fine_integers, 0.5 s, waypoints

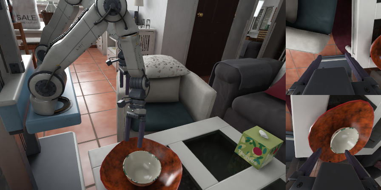R 547 -334 120, -24 -41 -88, 24 -90 35, 79. L 616 -29 204, 0 0 -100, 0 -100 0, 80. Camera 330 -801 616, 41 78 -47, 90 -42 8
54732,-33435,12016,27022,2656,-3994,7891,61645,-2869,20354,31412,-9,4,8000

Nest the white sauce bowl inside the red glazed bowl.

55010,-32848,16723,27077,2682,-4092,7914,61645,-2866,20365,31408,-8,13,8000
